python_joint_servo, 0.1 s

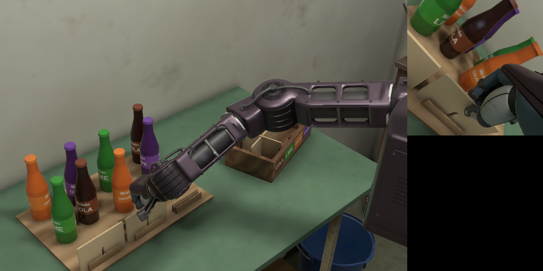R joints 81 -10 -110 61 47 -80 92, 575 97 75, 5 -21 -98, 97 -21 9, 0, tips 13 35 104, 20 45 105, 6 45 105, -8 32 50, -18 34 46. Torso joints 697. Base. Camera -13 789 915, 44 -69 -58, -84 -54 1
arm.servo_j([1.418, -0.173, -1.916, 1.059, 0.826, -1.398, 1.612])
arm.gripper.move(0.000)
arm.move_thumb(0.013, 0.035, 0.104)
arm.move_index(0.020, 0.045, 0.105)
arm.move_middle(0.006, 0.045, 0.105)
arm.move_ring(-0.008, 0.032, 0.050)
arm.move_little(-0.018, 0.034, 0.046)
torso.move(0.697)
base.move(0.000, 0.000, 0.000)

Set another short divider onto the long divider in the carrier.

arm.servo_j([1.440, -0.162, -1.901, 1.087, 0.837, -1.419, 1.609])
arm.move_thumb(0.019, 0.073, 0.077)
arm.move_index(0.014, 0.024, 0.093)
arm.move_middle(0.003, 0.025, 0.092)
arm.move_ring(-0.008, 0.032, 0.049)
arm.move_little(-0.017, 0.034, 0.046)
